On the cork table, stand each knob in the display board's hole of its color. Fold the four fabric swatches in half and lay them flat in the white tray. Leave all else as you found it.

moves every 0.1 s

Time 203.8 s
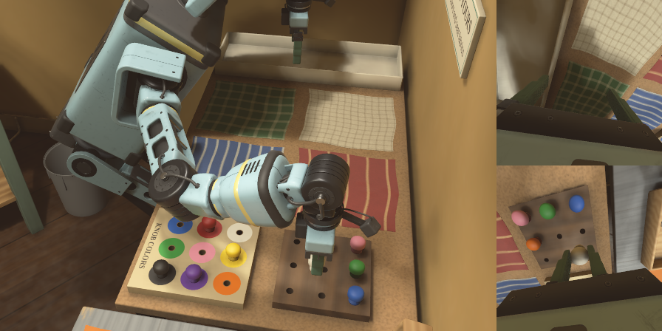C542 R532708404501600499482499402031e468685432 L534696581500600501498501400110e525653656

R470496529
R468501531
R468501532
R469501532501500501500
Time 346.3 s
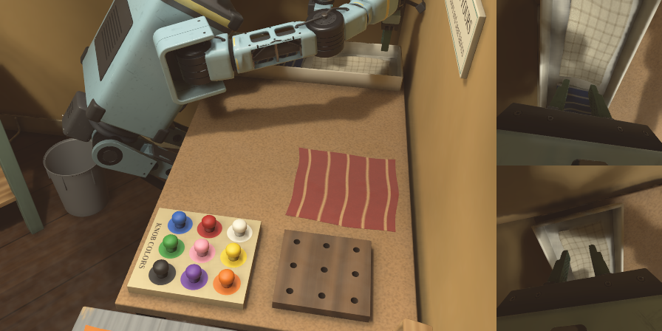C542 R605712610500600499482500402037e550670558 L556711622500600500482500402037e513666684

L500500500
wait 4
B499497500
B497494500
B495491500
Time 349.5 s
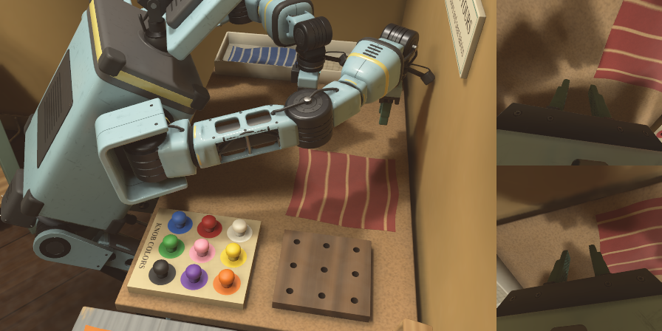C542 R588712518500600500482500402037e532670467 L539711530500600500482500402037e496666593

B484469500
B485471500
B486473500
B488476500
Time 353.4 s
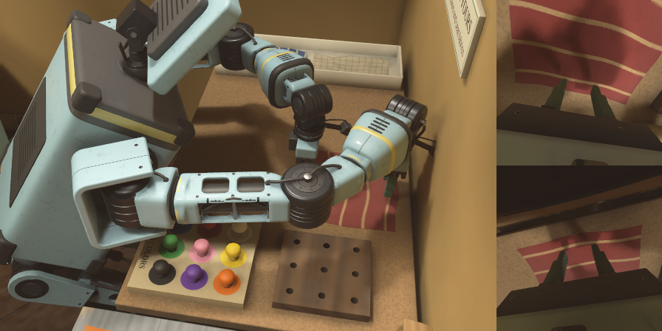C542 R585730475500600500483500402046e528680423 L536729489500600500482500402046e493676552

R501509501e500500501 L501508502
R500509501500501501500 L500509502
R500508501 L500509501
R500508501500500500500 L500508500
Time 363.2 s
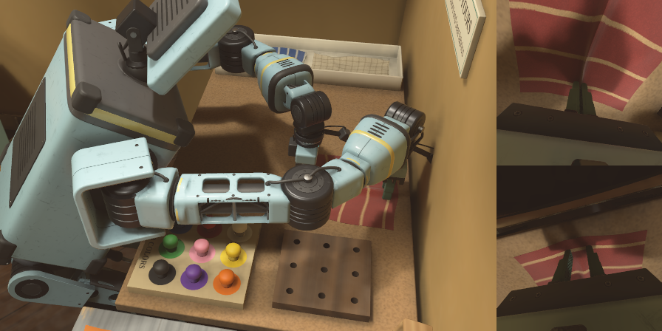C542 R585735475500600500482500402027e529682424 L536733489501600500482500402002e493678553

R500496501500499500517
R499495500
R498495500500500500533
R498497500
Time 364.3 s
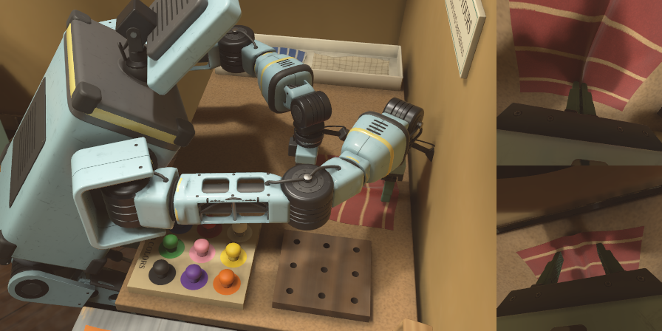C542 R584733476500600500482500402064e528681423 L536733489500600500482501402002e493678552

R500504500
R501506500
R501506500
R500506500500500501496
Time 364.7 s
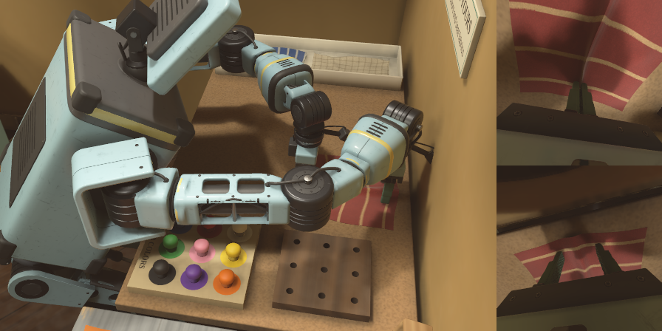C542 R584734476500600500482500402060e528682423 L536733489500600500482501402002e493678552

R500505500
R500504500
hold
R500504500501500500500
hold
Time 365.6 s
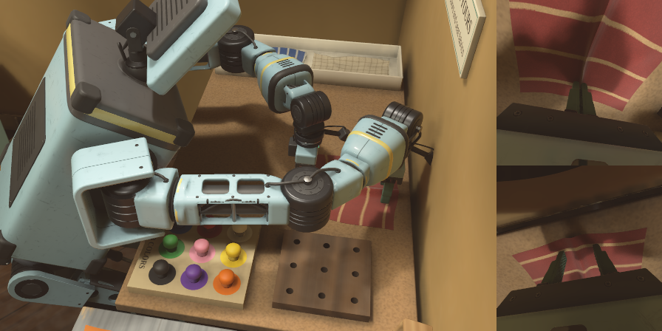C542 R584735475500600499482499402051e528682423 L536733489501600501482501402002e493678552

R500504502501500501500
R500504501501500501493
hold
R500504502501499500495
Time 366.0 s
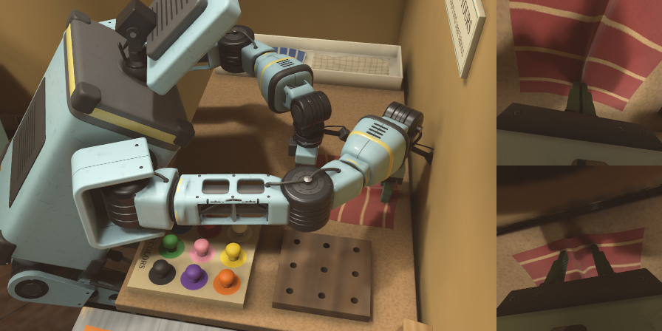C542 R584735475500600499482499402040e528682423 L536733489501600501482501402002e493678553

hold
hold
R500504502501500500494
hold
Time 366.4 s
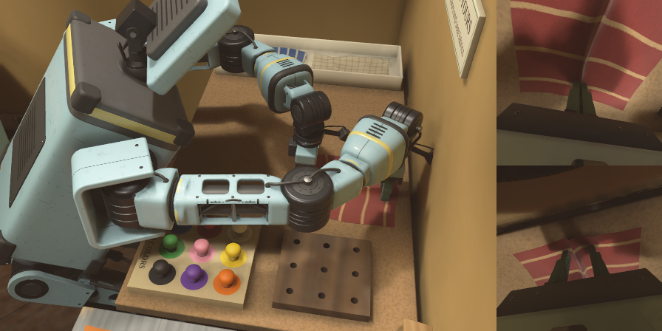C542 R584735475500600499482499402035e528682423 L536733489501600501482501402002e493678553

hold
R500504502501500501495
hold
R500504502501500500493
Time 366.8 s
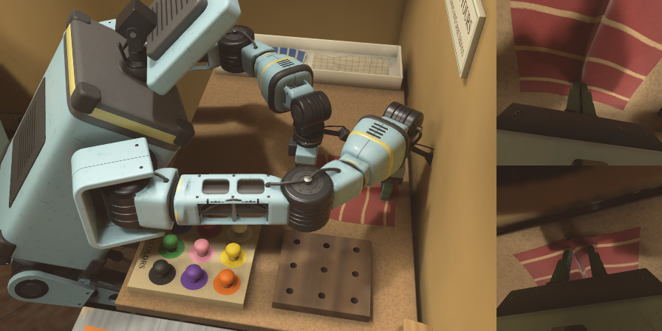C542 R584735475500600499482499402025e528682423 L536733489501600501482501402002e493678553

R500503502
R500502502501499501493
R500501502
R500500501501500500500
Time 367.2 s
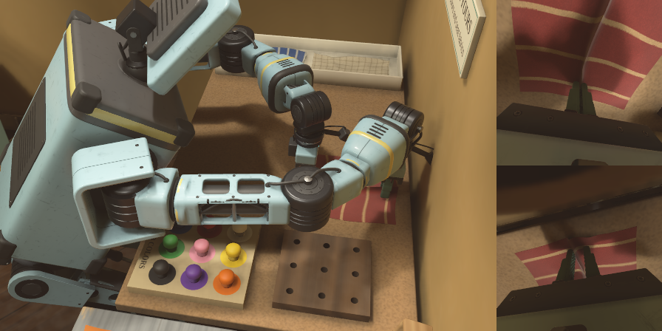C542 R584735476499600500482500402017e528682423 L536733489501600500482501402002e493678553

hold
R500500500500500500493
hold
hold
hold
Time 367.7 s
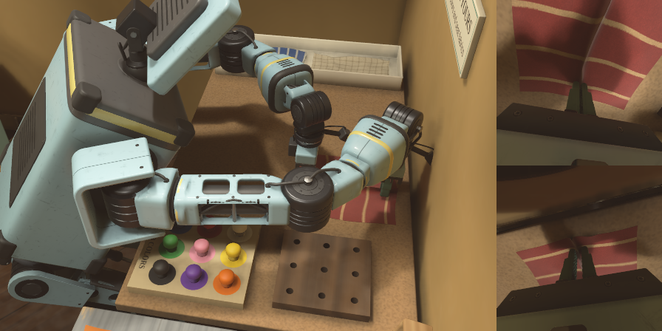C542 R584735476500600500482500402010e528682423 L536733489501600500482501402002e493678552

R501500500500500500495
R501500500500500500495
hold
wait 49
R500499500 L500501500
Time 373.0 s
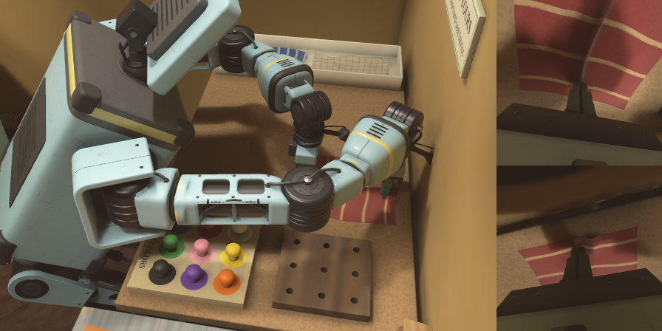C542 R584735476500600500482500402002e528682423 L536733489500600500482501402002e493678552

R500496500 L500499500
R500492500 L500495500
R500490500 L500490500
R500487500 L500485501
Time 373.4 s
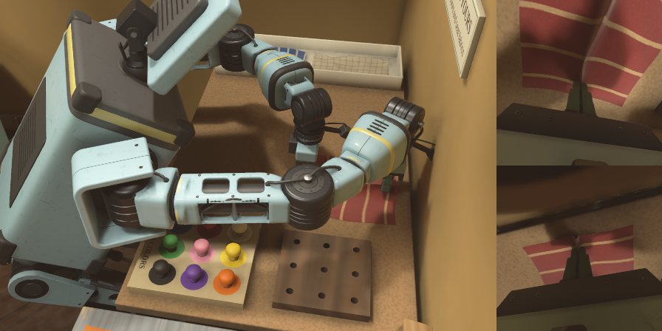C542 R584731476500600500482500402002e528681423 L536730489500600501482501402002e493677552

R500484500 L500482500
R500480500 L500479500
R499478500 L500477500
R498477500e498485500 L499476500499500501500
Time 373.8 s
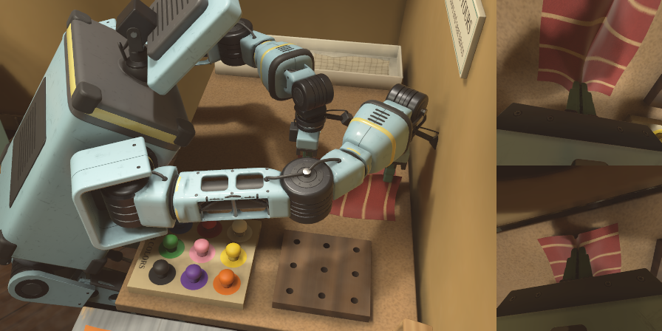C542 R584722476500600500482500402002e528677423 L536721489500600500482500402002e493672552

R497477500 L498476500
R496477500 L496476499e498485499
R495477500e499495500 L495477498e497484499
R495479500e499490500 L494479498
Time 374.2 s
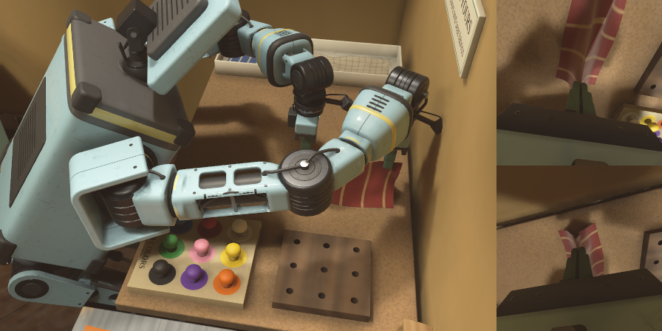C542 R582712476500600501482501402002e528672423 L535710489500600500482500402002e492666552

R495484500499500500500 L494483499
R496485500 L495486500
R496489501 L496489499
R497492501 L498492499
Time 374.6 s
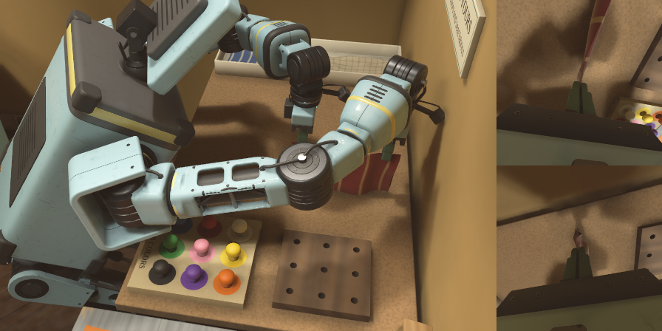C542 R580706476500600500482500402002e527668423 L532704488500600500482500402002e491663552

R498495500 L499495500
L499498500
hold
R500500500 L500500500
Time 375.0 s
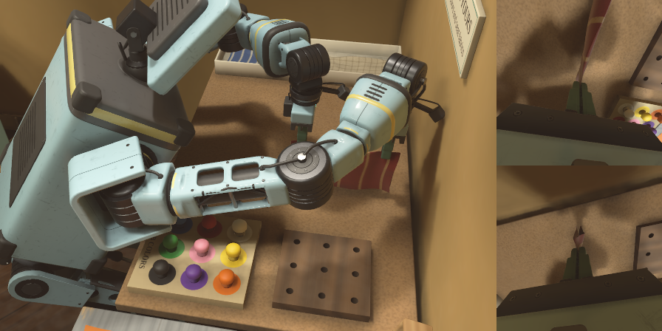C542 R580705476500600500482500402002e527667423 L532703488500600500482500402002e491662551

hold
hold
hold
hold
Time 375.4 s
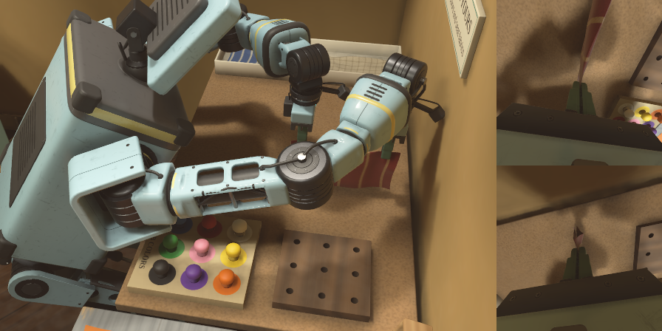C542 R580705476500600500482500402002e527667423 L532703488500600500482500402002e491662551

hold
hold
hold
hold
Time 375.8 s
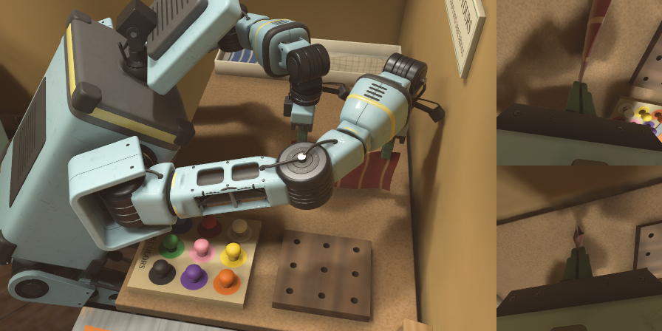C542 R580705476500600500482500402002e527667423 L532703488500600500482500402002e491662551

hold
hold
hold
hold
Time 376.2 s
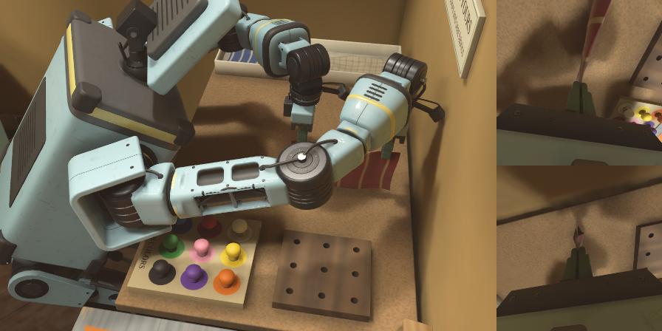C542 R580705476500600500482500402002e527667423 L532703488500600500482500402002e491662551

hold
hold
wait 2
B500501500
B502503500
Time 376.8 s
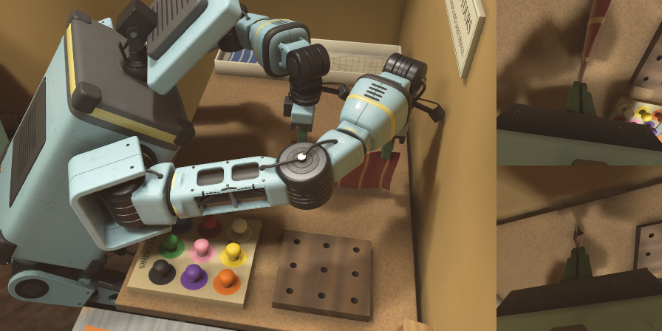C542 R580705476500600500482500402002e527667423 L532703488500600500482500402002e491662552

B503506500
B505509500
B506512500
B508515501
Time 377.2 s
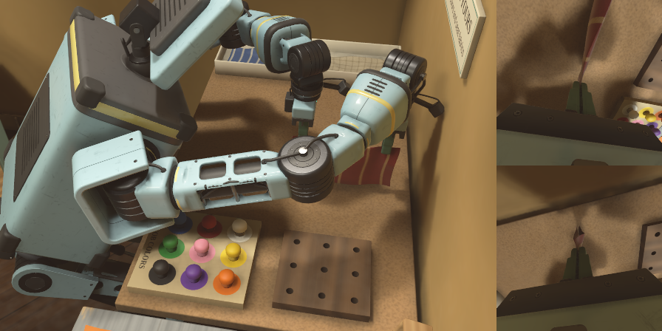C542 R581705480500600500482500402002e528667428 L533703492500600500482500402002e492662556

B509518501
B511521501
B512524500
B513526500
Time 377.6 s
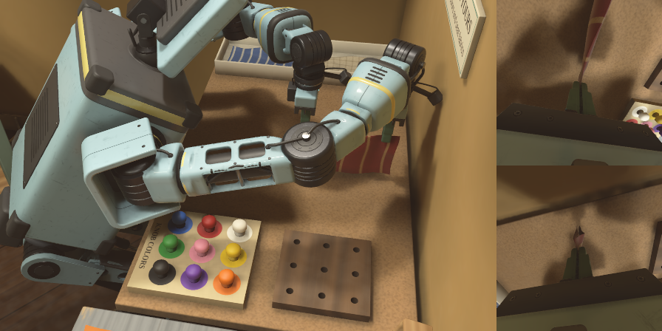C542 R583705492500600500482500402002e530667438 L535703504500600500483500402002e494662566

B515528501
B516529501
B517532501
B517533501
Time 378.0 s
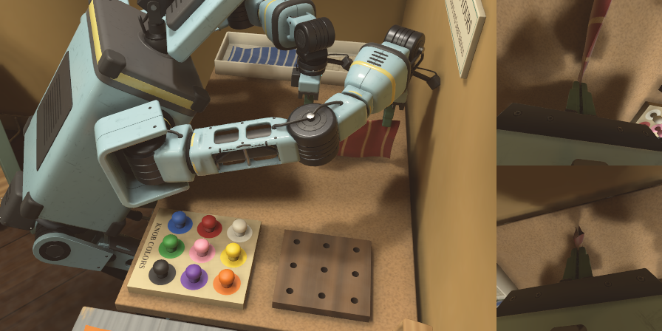C542 R586705507500600500482500402002e533667453 L538703520500600500483500401002e496662581

B518535501
B519536501
B519538500
B520538501
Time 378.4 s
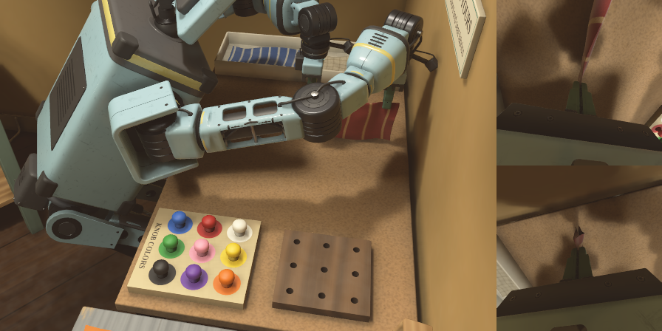C542 R590705526500600500483500402002e537667471 L542704538500600500483500401002e500662598

B520538501
B520539501
B520539501
B520538501
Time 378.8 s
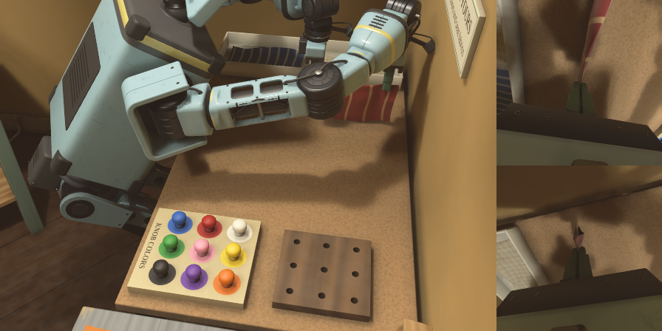C542 R593705546500600500483500401002e540667490 L545703558500600500483500401002e503662618

B519537501
B519537501
B519536501
B518535501
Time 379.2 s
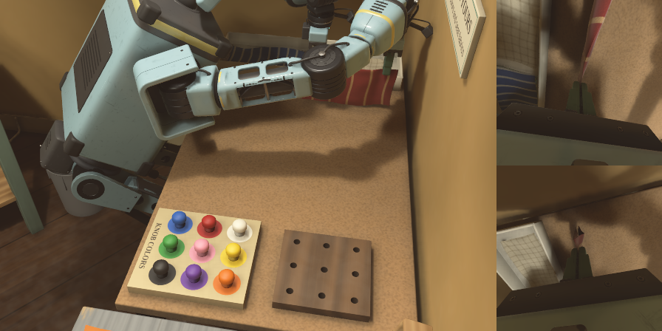C542 R597705564500600500483500401002e544667509 L549703576500600500484500401002e506662636

B517534501
B517532500
B516530500
B514528501
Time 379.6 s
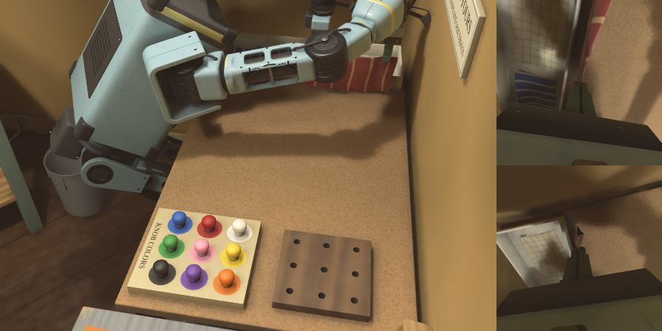C542 R600705580500600500483500401002e547667525 L552704592500600500484500401002e509662652

B513525501
B512523501
B511521500
B509517500
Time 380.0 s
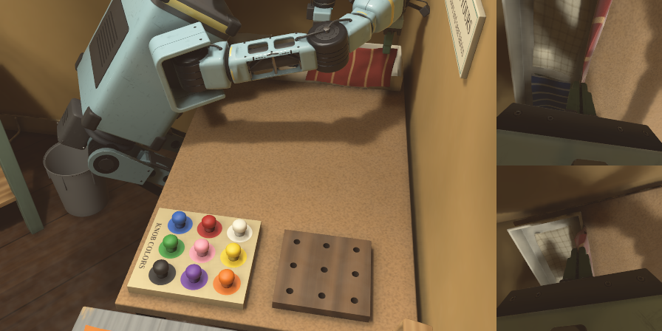C542 R602705591500600500484500401002e549667537 L554703603500600500484499401002e511662664

B507514500
B506512501
B505509500
B503506500
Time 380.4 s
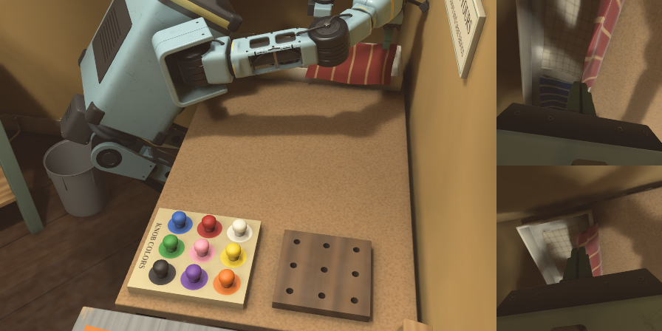C542 R603705597500600500484500401002e550667543 L555703608500600500484499401002e512662670

hold
hold
hold
hold
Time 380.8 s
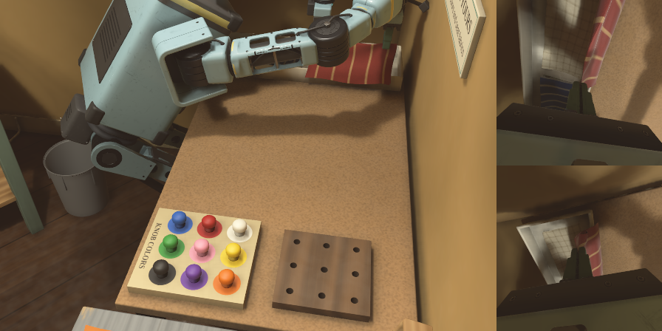C542 R603705597500600500484500401002e551667543 L555703608500600500484500401002e512662671

hold
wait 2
R500501501 L500501501
R501503502 L501503502
R501505503 L501506503
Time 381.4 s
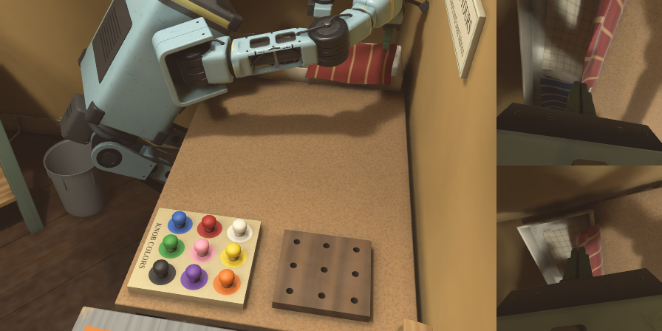C542 R603706597500600500484500401002e551668544 L555704609500600500484500401002e512662671

R502507504 L501507504499501500500
R502509506500501500500 L502509506
R502511507 L502512507
R503513507 L502514508499501500500
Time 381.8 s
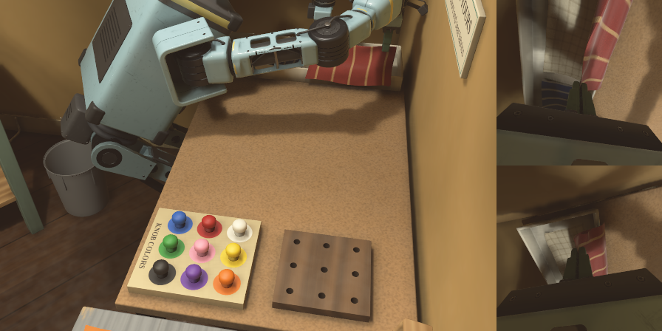C542 R603710600500600500483500401002e551670546 L555708611500600499483499401002e513665674

R503514508 L503514509
R502514509499501500500 L503515509499500500500
R502515509 L502515509498500501500
R502515509 L502514508497500501500
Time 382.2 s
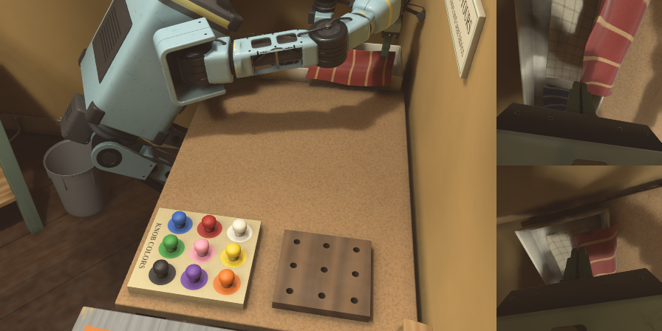C542 R604716603500600499482499402002e551673550 L556715615499600497483496402002e513669679

R502514508 L502514508
R502514508499500500500 L502514509498500500500
R502514510 L502514510497500500500
R502513512 L502513511e497506514
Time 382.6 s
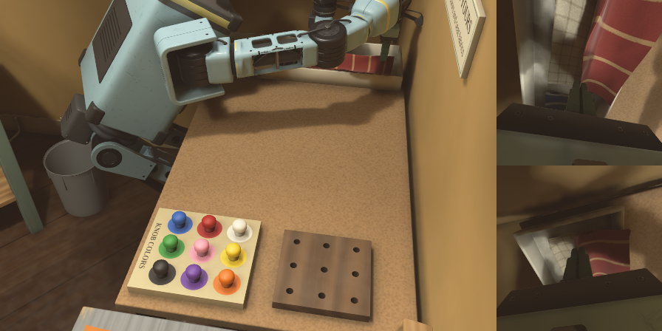C542 R605722607500600498482498402002e551676555 L557721619499600493483493402002e512674684

R502512512499500500500 L502512512498500501500
R503510512 L502510513
R503509514 L503509514498500500500
R502507515 L503507514
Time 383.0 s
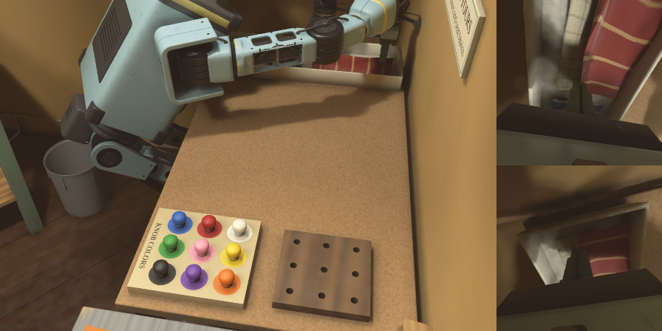C542 R606726612499600497482497402002e550678563 L558725624498600491483491402002e511677690

R502506514 L503506513499500500500
R502505511 L502505511
R502504508499500500500 L502504509499500501500
R501503506 L501503506
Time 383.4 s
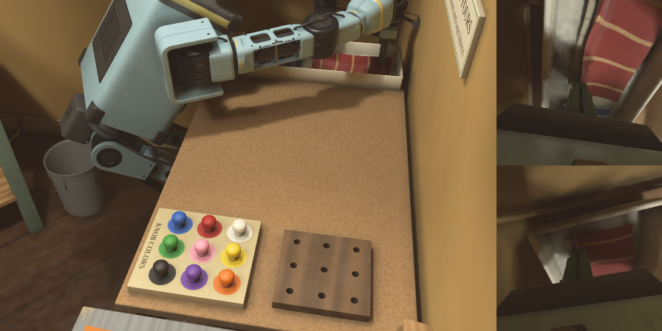C542 R607729618499600496482496402002e548678571 L559728630498599489483488402002e510679694

R501502505 L501501504
hold
L500500500
hold
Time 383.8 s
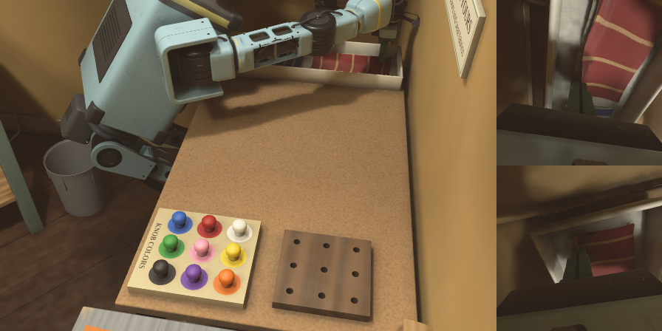C542 R607730619500600496482496402002e547678574 L559729631497599488483488402002e510679694

hold
R500500500500500500520 L500500500500500500520
hold
hold
hold
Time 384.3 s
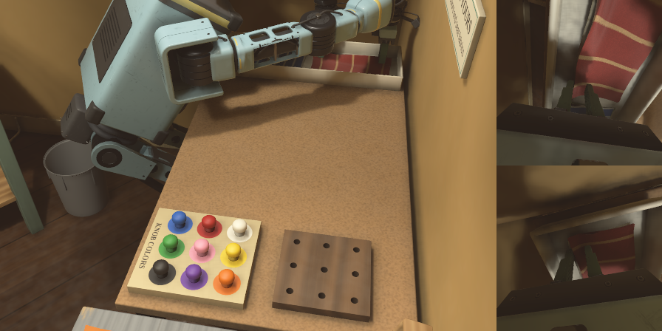C542 R607730619500600496482496402022e547678574 L559729631497599488483488402022e510679694

hold
hold
R500499501 L500499501
R500498503 L501498503
R501496506501500500500 L501497505501500499500
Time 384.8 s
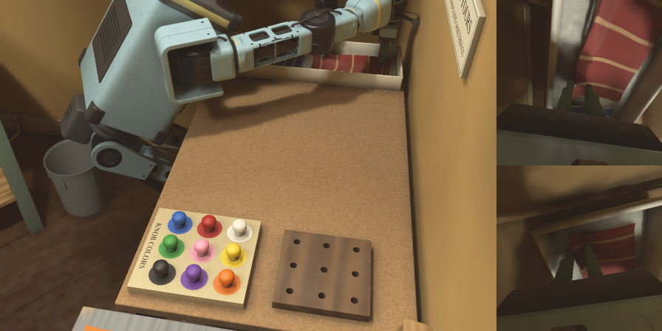C542 R607729620499600496482496402022e546678575 L559728631498599488483488402022e510679695

R501495507 L501495506502500499500
R502493507501500500500 L501492507503500499500
R501490507501500500500e485493531 L501490507503500499500
R499487504501500500500e492493515 L500487504503500499500
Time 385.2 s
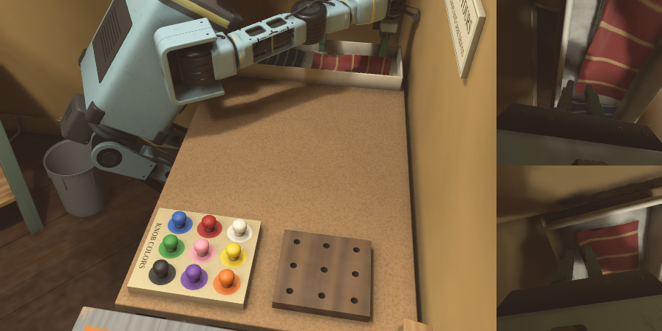C542 R608725623499600498482498402022e542676585 L560724634499600493482493402022e509677695

R500486500501500500503e499492501 L500486500504500500503
R501487495e507492482 L499488495503500500500
R499490493e513495470 L498491493502500500500
R497493491500500500503e513497468 L498492492502500500503e502492492
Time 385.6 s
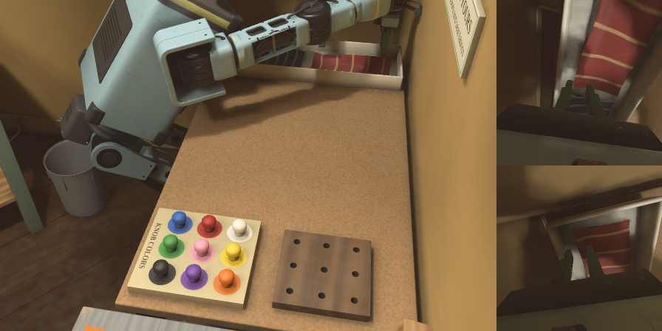C542 R608720621499600499482499402028e544673579 L559719632499600497482497402028e510673693

R496491490 L497491490e501488491
R496490488501500500503 L496490488501500499503e501489491
R496491487 L496491487e502494490
R497491488501500500503 L497490488501500500503
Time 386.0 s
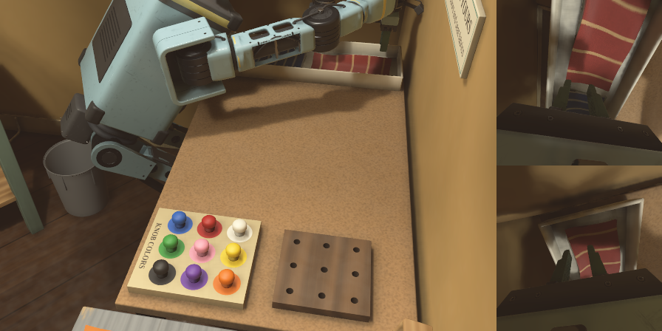C542 R606716616500600500482500402034e548671567 L558715627500600498482498402034e511669688

R497492489 L497491489
R497493489 L496493490501500500500
R497494491 L497494492
R498495494 L498495493
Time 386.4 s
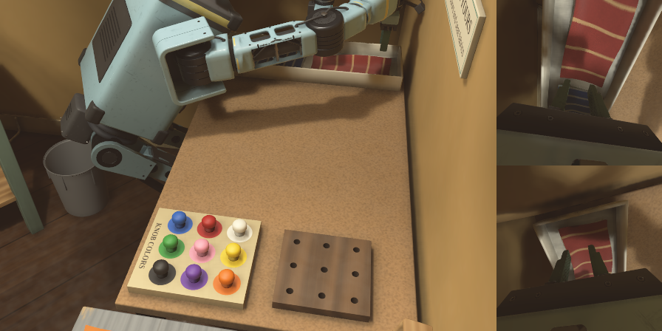C542 R605713611500600500482500402034e550670559 L557712623500600500482500402034e511667685

R499496495 L499496496
R499498497500500500503 L499498498500500500503
R500499499 L500499499
hold
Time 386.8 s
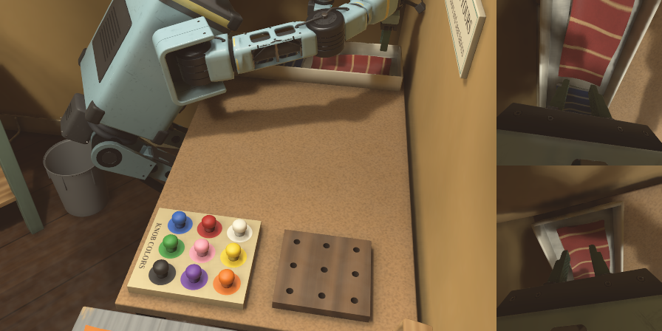C542 R605712610500600500482500402037e550669557 L556711622500600500482500402037e511666683

L500500500
hold
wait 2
R499501500500500500497 L499499500
R498501500 L497498500500500500504
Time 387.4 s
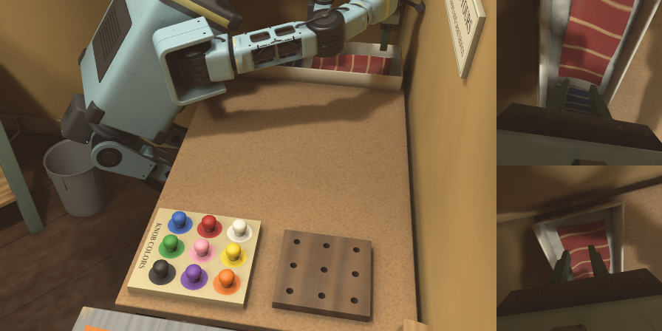C542 R604712610500600500482500402034e550669557 L556711622500600500482500402037e511666684

R497502501 L495497500
R495503502500500500494 L493496500501500500506
R493504503 L491495500
R492504503500500500494 L490494500500500500507
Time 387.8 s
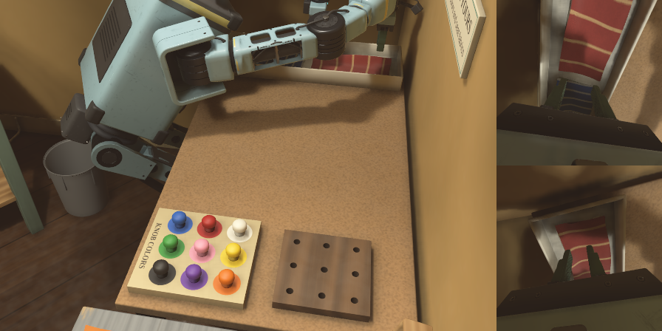C542 R602714611500600500482500402022e550670556 L553709622500600500482501402054e511665685

R491505503 L487493500
R490506504500500500492 L485492500500500500510
R489507504 L484491500
R489508505 L484490500500501501513
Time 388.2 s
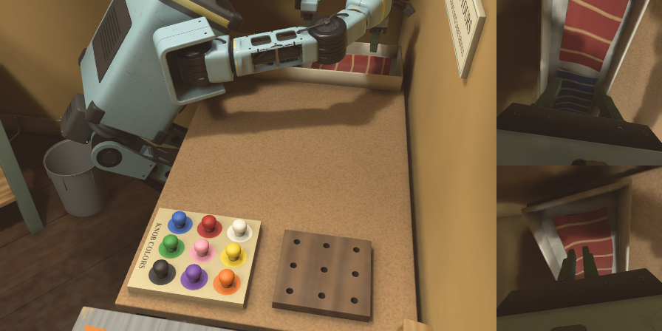C542 R597717613500600500482500402014e551672553 L546705622501600500482500402071e510663688

R490510505 L484490500
R492512505 L484490500500500500515
R494514506 L485491501e496491505
R495516507e501504503 L486492501500500500511
